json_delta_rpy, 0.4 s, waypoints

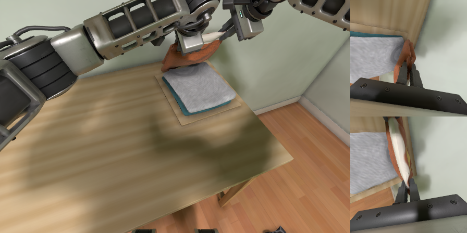R 654 -152 997, 53 35 -77, 71 31 63, 8. L 595 -14 997, 63 13 -77, 71 31 63, 9. Base. Head 0 52. Camera 115 0 1263, 62 0 -79, 0 -100 0

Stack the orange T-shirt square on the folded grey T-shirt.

{"right": {"position": {"x": -80.7, "y": -33.7, "z": -80.5}, "rotation": {"roll": -4.3, "pitch": 10.6, "yaw": -0.2}, "grip": 0.05}, "left": {"position": {"x": -80.6, "y": -34.3, "z": -80.8}, "rotation": {"roll": -4.3, "pitch": 11.0, "yaw": -0.2}, "grip": 0.04}, "base": {"forward": -0.2, "left": 0.0, "turn_left": 0.0}, "head": {"pan": -0.1, "tilt": 0.0}}
